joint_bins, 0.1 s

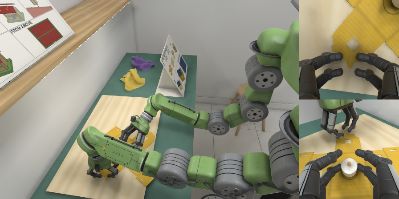R joints 2 -3 37 77 75 -93 63, 609 -32 62, 45 71 -54, 84 -54 0, 26, tips 18 -21 147, 18 21 146, -18 23 147, -18 -23 147. L joints -7 42 24 37 49 -126 64, 668 103 28, 2 -9 -100, -98 -19 0, 23, tips 18 20 131, 18 -19 131, -18 -20 131, -18 20 131. Torso joints 675. Base. Camera 330 525 816, 21 -76 -62, -97 -22 -5

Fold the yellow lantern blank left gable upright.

128 128 126 127 128 130 125 54 128 128 128 128 128 128 128 128 128 128 128 128 128 127 125 129 125 132 125 47 128 128 128 128 128 128 128 128 128 128 128 128 128 128 128 128
